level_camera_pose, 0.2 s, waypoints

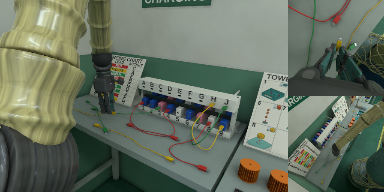R -155 359 802, 6 100 -3, -37 -1 -93, 12. Base. Camera 435, 1 34 94, 100 -2 0
R461590451506600497463499407012 B500500500

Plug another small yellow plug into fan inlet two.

R468587453508600498490499401008
